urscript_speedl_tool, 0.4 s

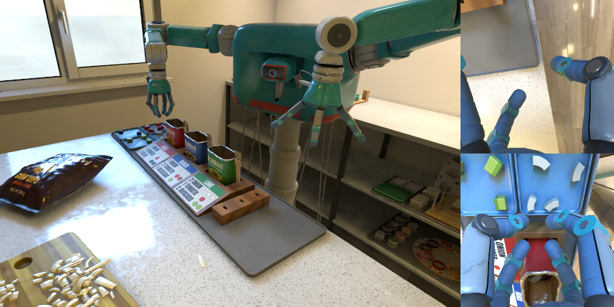R -253 329 1058, 0 100 0, 99 0 -17, 27, tips 0 -20 123, 20 0 123, 0 20 123, -20 0 123. L 195 241 612, -4 100 1, 33 0 94, 40, tips 0 26 123, 95 0 110, 0 -26 123, -96 0 109. Base. Camera 449, 1 42 91, 100 -2 0

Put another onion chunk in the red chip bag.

speedl(in_tool([0.057, -0.060, 0.091, 0.00, 0.00, 0.00]), a=5) # right
rq_move(198) # right
set_thumb([0.000, 0.000, 0.000]) # right
set_index([0.000, 0.000, 0.000]) # right
set_middle([0.000, 0.000, 0.000]) # right
set_ring([0.000, 0.000, 0.000]) # right
speedl(in_tool([0.000, 0.000, 0.000, 0.00, 0.00, 0.00]), a=5) # left
rq_move(175) # left
set_thumb([0.000, 0.000, 0.000]) # left
set_index([0.000, 0.000, 0.000]) # left
set_middle([0.000, 0.000, 0.000]) # left
set_ring([0.000, 0.000, 0.000]) # left
set_base([0.000, 0.000, 0.000])
